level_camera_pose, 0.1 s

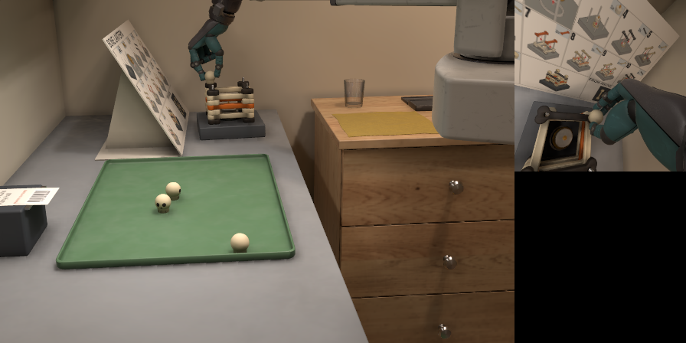R -126 291 1672, 20 98 -8, -91 21 35, 21, tips 15 29 122, 24 65 123, 7 65 123, -8 31 77, -18 32 69. Base. Camera 431, -1 31 95, 100 2 0
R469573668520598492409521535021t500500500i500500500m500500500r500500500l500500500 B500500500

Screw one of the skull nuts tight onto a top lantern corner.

R469572668520598492410521538005t501516495i498490498m499492497r500499496l502499496
